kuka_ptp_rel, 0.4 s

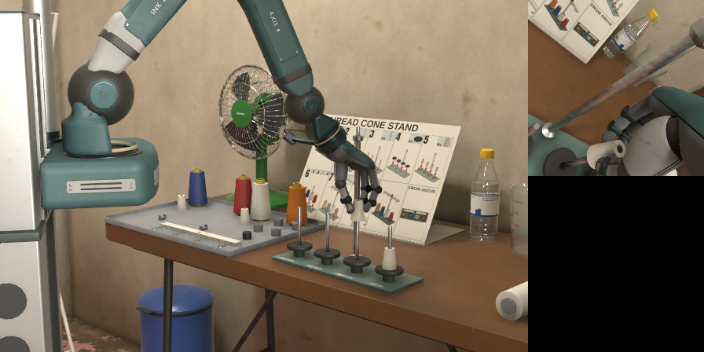R joints -6 30 126 -14 -13, 550 62 887, 4 -13 -99, 96 29 0, 15, tips 15 32 124, 24 61 125, 6 62 125. Torso joints 643. Base. Camera 114 -1384 1233, 17 97 -19, 99 -17 0

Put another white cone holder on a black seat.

PTP_REL {A1 -0.01, A2 1.08, A3 -0.15, A4 -0.94, A5 0.01}
GRIP(0.1)
